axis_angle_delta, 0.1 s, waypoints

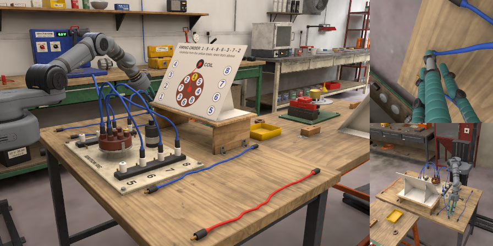R 799 257 57, 54 4 -84, -33 -91 -25, 33. Base. Camera -46 -1110 446, 58 76 -29, 79 -61 -1

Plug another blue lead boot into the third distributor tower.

position: 1.6 0.1 -2.1; rotation: -0.36 -0.92 -0.16 0.7
base: 0.0 0.0 0.0
